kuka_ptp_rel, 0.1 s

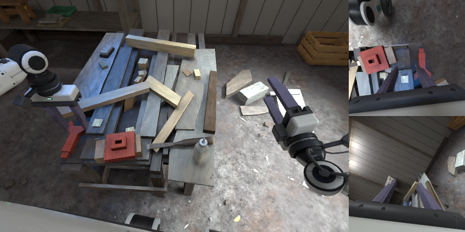R joints 70 62 -114 121 -50 -60 17, 559 -211 693, 97 23 0, 7 -27 -96, 75. L joints 36 63 -36 95 70 -98 32, 421 422 550, -7 -1 -100, -20 98 0, 60. Torso joints 83. Base. Head 10 52. Camera 144 13 1045, 61 11 -79, 17 -99 0

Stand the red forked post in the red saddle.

L: PTP_REL {A1 2.41, A2 -1.05, A3 -0.78, A4 -6.74, A5 -0.40, A6 -1.56, A7 -6.54}
